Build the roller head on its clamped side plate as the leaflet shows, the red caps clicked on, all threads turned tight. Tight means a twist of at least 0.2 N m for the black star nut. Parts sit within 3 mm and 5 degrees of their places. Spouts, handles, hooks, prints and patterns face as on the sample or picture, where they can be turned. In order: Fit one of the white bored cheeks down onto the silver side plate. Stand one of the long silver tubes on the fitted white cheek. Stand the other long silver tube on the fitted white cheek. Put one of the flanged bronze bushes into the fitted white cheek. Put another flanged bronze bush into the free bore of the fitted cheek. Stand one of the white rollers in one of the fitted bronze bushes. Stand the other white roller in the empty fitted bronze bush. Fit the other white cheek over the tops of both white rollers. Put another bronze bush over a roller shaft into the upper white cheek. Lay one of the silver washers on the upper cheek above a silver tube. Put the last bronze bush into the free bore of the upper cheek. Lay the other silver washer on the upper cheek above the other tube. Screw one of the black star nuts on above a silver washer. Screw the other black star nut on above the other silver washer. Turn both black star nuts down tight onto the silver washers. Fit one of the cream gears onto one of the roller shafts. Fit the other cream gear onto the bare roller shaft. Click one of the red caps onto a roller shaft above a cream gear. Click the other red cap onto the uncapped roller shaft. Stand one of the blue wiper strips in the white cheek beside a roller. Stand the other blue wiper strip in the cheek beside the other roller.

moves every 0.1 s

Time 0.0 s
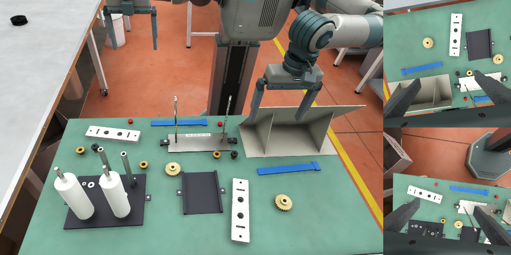C548 R449612450500600500600500507128e401580510 L561624379500600500400500493128e631572425

R501499502 L501499501
R501496502e500500498 L501496502
R501490502e500494497 L501490502e497491500
R501480501e501488495 L501480502e497482500
R501471501e501485491 L501471501e497475500
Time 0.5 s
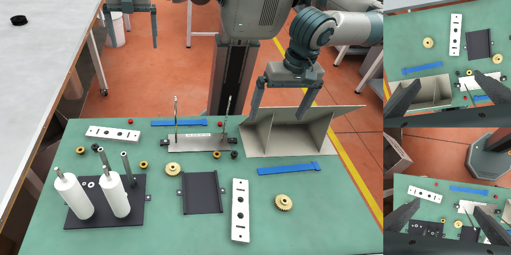C548 R449610450500600500600500507128e401578510 L561622379500600500400500493128e631570425

R501465501e501482490 L502465501e497470500
R501465502e501478493 L501465501e497469500
R501468502e501475496 L501468502e497470500
R501474502e500470502 L501474502e498474500
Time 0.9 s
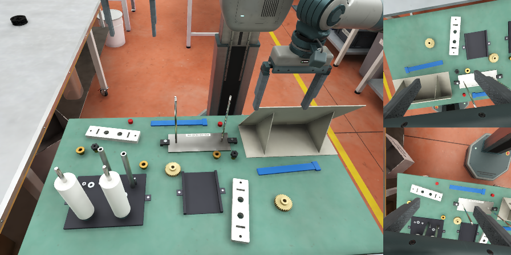C548 R449599450500600500600500507128e401570508 L561611379500600500400500493128e631559425

R501483501e499472505 L501483502e498482499
Re499482505
hold
hold
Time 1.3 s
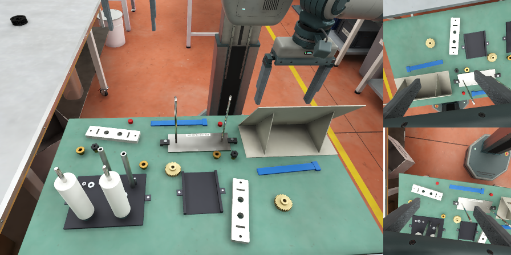C548 R449595450500600500600500507128e401562510 L561607379500600500400500493128e631555425

hold
hold
hold
B500499500
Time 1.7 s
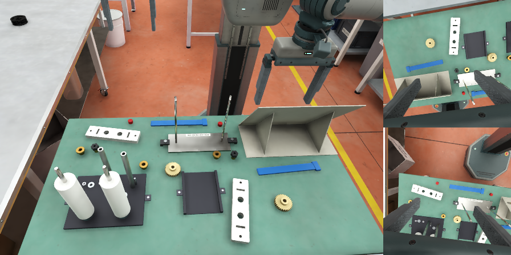C548 R449595450500600500600500507128e401562510 L561607379500600500400500493128e631555425

B502492500
B504480501
B506466501
B508455501
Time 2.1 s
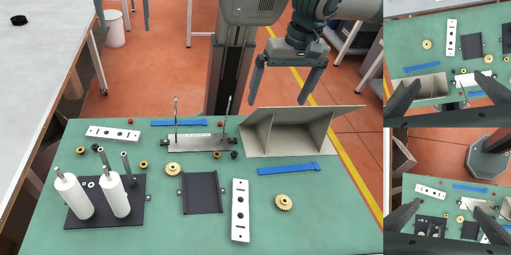C548 R441594447500600500600500507128e394562508 L554607377499600500400499493128e624555424

B510448501
B511444502
B511443502
B510445502
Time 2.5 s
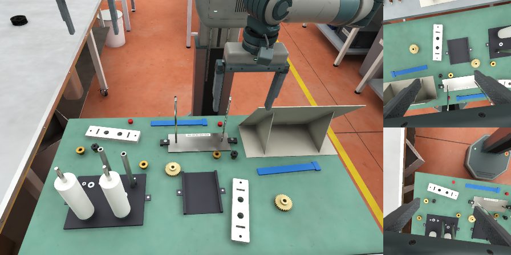C548 R417595440500600500600500508128e372562501 L530607371500600500400500493128e603555418

B509451501
B507460501
B506471500
B503484500
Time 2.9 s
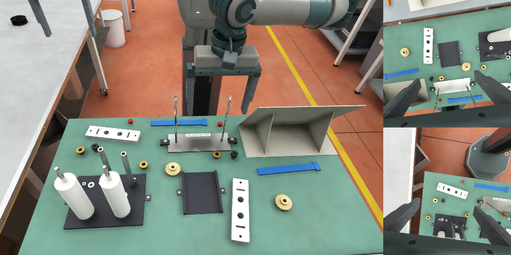C548 R402595436501600500600499508128e355563496 L515607367501600500400501492128e587555414

hold
R505497502
hold
hold
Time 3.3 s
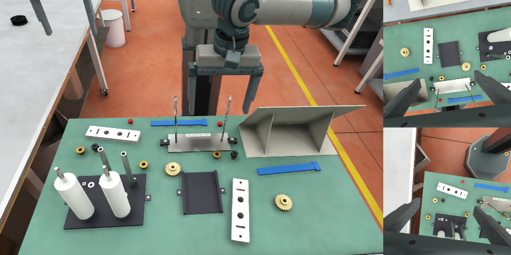C548 R404594437500600500600500508128e354563495 L517607367500600500400500492128e586555413

hold
hold
hold
hold
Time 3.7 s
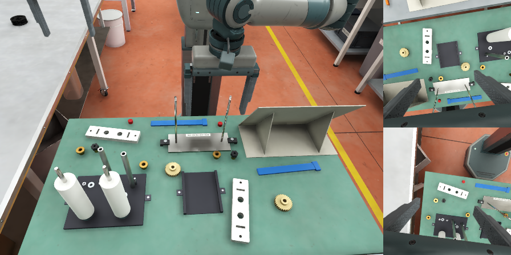C548 R402595436500600500600500508128e354562496 L515607366500600500400500492128e585555413

hold
hold
hold
hold
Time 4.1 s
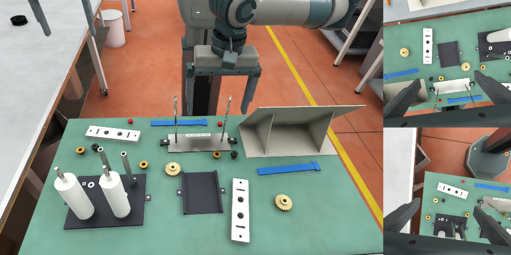C548 R403594436500600500600500508128e354562496 L515607367500600500400500492128e585555413

R501500501500502500500
R502501501500504500500
R503506501500508500500
R504512500500512500500
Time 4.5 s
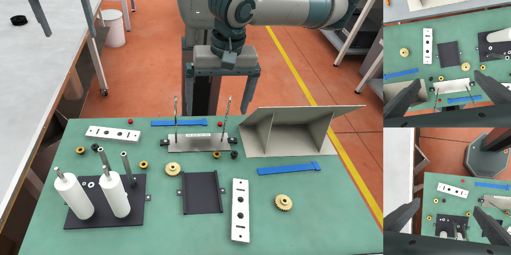C548 R403596436500600500600500502128e354562496 L515607367500600500400500492128e585555413

R505520500500517500500
R507527499500520500500
R508532498499522500500
R509534497499523500500
